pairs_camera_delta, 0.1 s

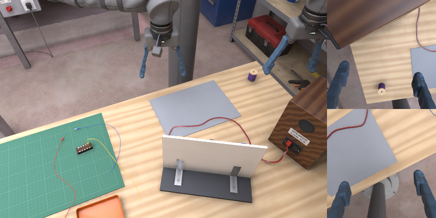R -3 -123 844, 2 64 77, -100 4 -1, 124. L 384 -125 766, 2 64 77, -100 4 -1, 124. Camera 710, -2 -64 -77

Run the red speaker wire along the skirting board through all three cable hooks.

R: position x=+1 y=+6 z=-1 rotation rx=-0.1 ry=-2.9 rz=-3.5 grip=-10 | L: position x=+0 y=+0 z=+0
